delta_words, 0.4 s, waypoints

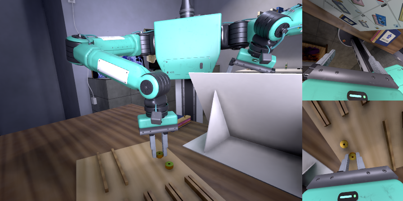R 7 274 463, 1 100 0, -99 1 -15, 22. L 338 107 625, -12 89 45, -84 -33 43, 110. Base. Camera 312, -2 23 97, 100 7 0

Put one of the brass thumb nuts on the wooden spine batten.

R right 5 up 68 away 18 close 22 L right 0 B500500500
